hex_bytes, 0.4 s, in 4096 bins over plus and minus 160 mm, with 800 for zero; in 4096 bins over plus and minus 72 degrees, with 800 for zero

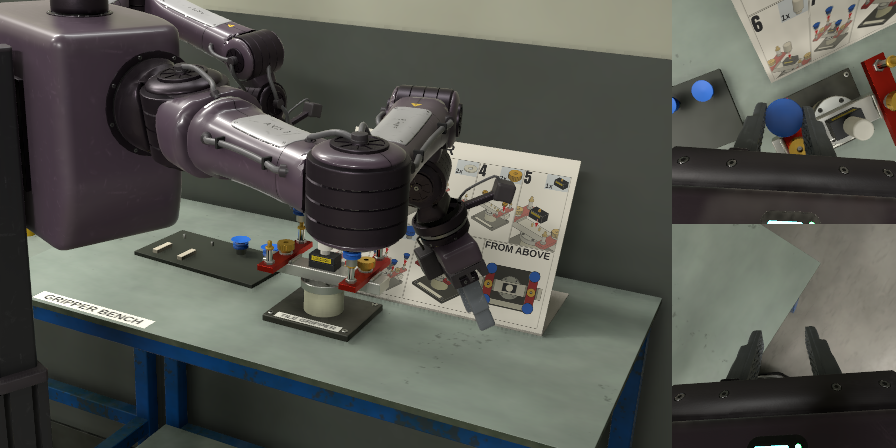R 201 531 1132, 42 91 8, 19 0 -98, 43. L -42 546 1563, 33 92 22, 55 0 -84, 35. Base. Camera 714, 1 35 94, 100 -3 0

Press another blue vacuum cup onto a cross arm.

8008008008008008009B37EB7FC848800800800FF5800800800
